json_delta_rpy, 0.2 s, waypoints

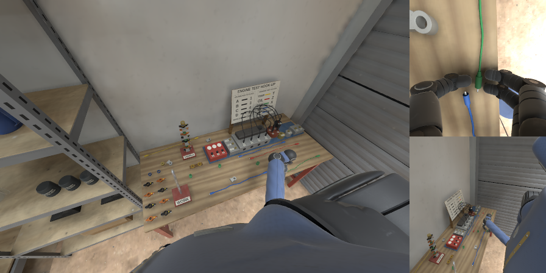R 412 -706 3, 0 1 -100, -99 17 0, 23, tips 0 -23 158, 15 22 160, -15 22 160. Base. Camera 128 -34 1011, 62 -21 -75, -33 -94 0

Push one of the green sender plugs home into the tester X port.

{"arm": {"position": {"x": -0.6, "y": 0.5, "z": -9.9}, "rotation": {"roll": -0.6, "pitch": 0.1, "yaw": 0.0}, "index": {"index_x": 0.0, "index_y": -0.2, "index_z": -0.1}, "middle": {"middle_x": 0.0, "middle_y": 0.7, "middle_z": 0.3}}, "base": {"forward": 0.0, "left": 0.2, "turn_left": 0.0}}
